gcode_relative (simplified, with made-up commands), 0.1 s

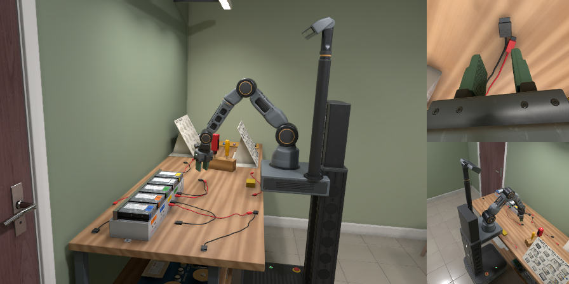R 506 -64 86, 13 -11 -99, -69 -72 -1, 37. Base. Camera 216 1671 598, 13 -97 -20, -99 -14 3

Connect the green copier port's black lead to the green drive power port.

G91 G1 X0.2 Y-6.2 Z-8.6 A0.0 B0.0 C-0.7 S36.9
